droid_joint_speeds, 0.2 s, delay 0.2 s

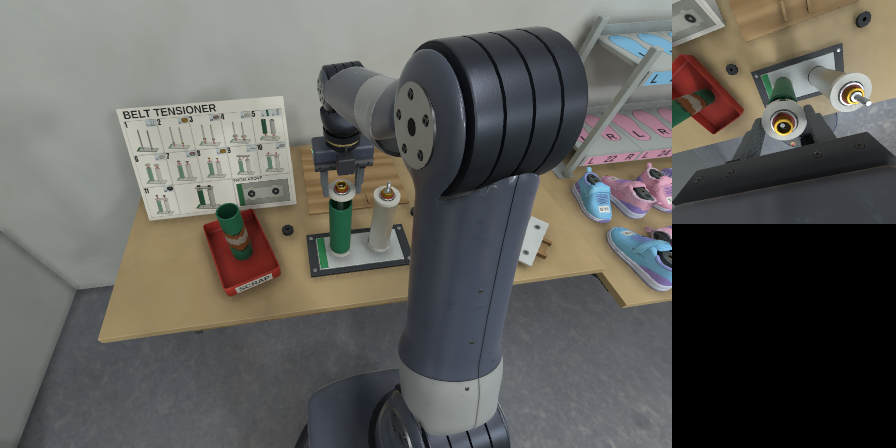R joints -8 27 82 0 70 7, 503 63 237, 0 0 -100, 2 -100 0, 57. Torso joints 469. Base. Head -8 51. Camera 16 143 729, 62 -9 -78, -14 -99 0

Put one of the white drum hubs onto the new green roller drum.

[-0.01, 0.03, 0.04, 0.00, -0.07, 0.01, 0.57, 0.000, 0.000, 0.000, 0.00, 0.00, 0.00]
